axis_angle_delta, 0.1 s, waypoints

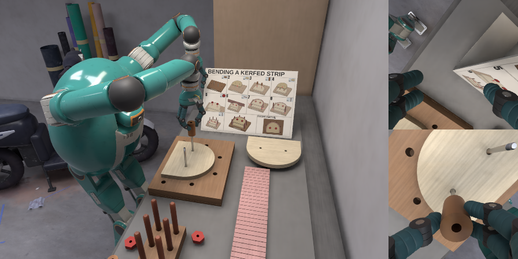R 406 32 190, 0 -4 -100, -58 -82 4, 20, tips 0 -18 145, 12 19 146, -12 19 146. L 302 288 225, 0 0 -100, 69 73 0, 62, tips 0 40 146, 12 -39 147, -12 -39 147. Base. Camera 821 -776 739, -38 76 -53, 91 42 -6

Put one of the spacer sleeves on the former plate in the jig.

right position: 0.0 0.0 -3.7; rotation: -0.61 0.79 0.04 0.1; gripper: 0.5; thumb: 0.0 1.9 -0.7; index: 0.0 -1.6 -0.6; middle: 0.0 -1.5 -0.6
left position: 0.0 -0.1 0.0; gripper: 6.2; thumb: 0.0 0.0 0.0; index: 0.0 0.0 0.0; middle: 0.0 0.0 -0.1
base: 0.0 0.0 0.0
